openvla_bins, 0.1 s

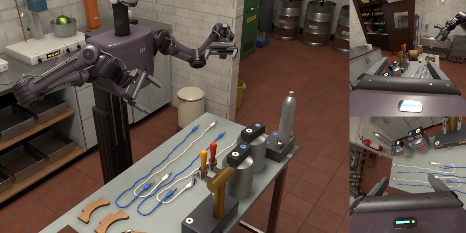R -84 -70 1360, 73 49 48, -34 86 -37, 110. L 199 -261 1565, -25 57 -78, -96 -4 28, 110. Base. Camera 1041, -2 -85 -52

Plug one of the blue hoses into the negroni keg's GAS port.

132 133 127 145 133 135 255 128 128 128 128 128 128 255 128 128 128
